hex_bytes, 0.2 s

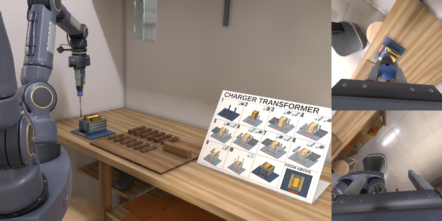R -40 12 615, 0 100 0, 20 0 -98, 110. L -379 250 1456, 1 100 0, 23 0 97, 31. Base. Camera 493, 1 25 97, 100 -3 0

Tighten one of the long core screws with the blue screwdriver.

8008008008008008000007FF8068217F27FE41DCC9800800800
